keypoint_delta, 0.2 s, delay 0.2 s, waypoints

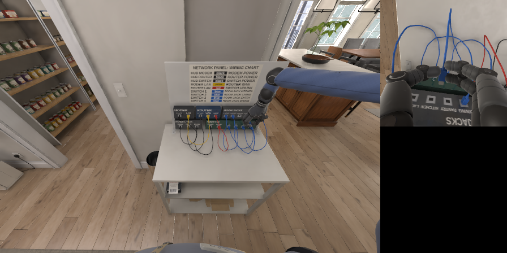R 426 604 678, -4 100 8, -99 -3 -15, 7, tips 0 -17 159, 15 11 160, -15 14 160. Base. Head 0 42. Camera 812, 0 67 74, 100 1 0

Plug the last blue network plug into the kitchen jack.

R513514553495500500509500504t500514492i500491495m500488494 E501500
